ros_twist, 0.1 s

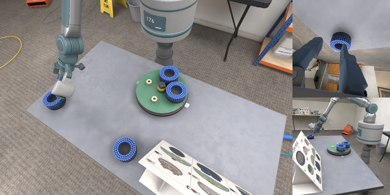R 756 -167 99, 46 -34 -82, 61 79 1, 51. Base. Camera 871 437 694, -41 -31 -86, -54 84 -5

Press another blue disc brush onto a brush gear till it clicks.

twist: {linear: {x: 0.125, y: -0.097, z: -0.053}, angular: {x: 0.00, y: 0.00, z: -0.12}}
gripper: {position: 0.051}
cmd_vel: {linear: {x: 0.000, y: 0.000}, angular: {z: 0.00}}
